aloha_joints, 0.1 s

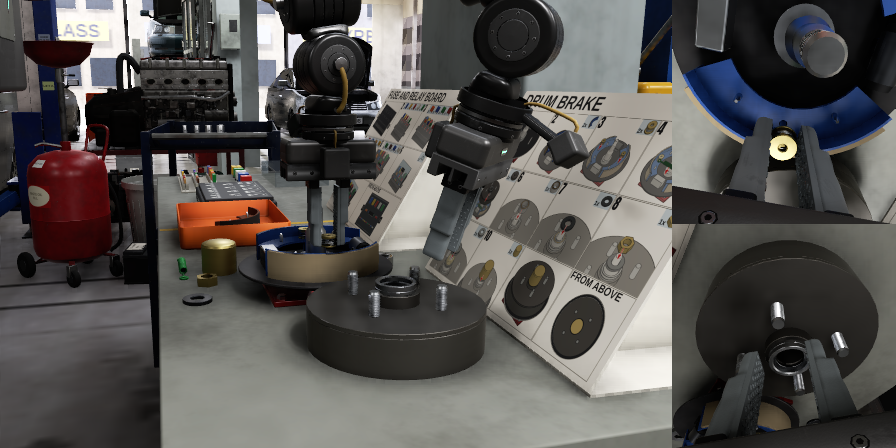R joints 100 26 -127 74 -59 35 7, 573 -253 119, -22 22 -95, -72 -70 0, 32. L joints 92 -13 -113 72 -69 9 86, 501 -66 88, 0 0 -100, 100 -2 0, 19. Torso joints 782. Camera 290 -846 274, 27 94 -21, 96 -27 0
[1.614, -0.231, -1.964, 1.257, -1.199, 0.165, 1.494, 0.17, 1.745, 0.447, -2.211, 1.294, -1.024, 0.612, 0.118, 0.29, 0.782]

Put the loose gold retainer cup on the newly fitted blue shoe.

[1.610, -0.232, -1.967, 1.254, -1.197, 0.163, 1.492, 0.00, 1.745, 0.447, -2.211, 1.294, -1.024, 0.612, 0.118, 0.29, 0.782]
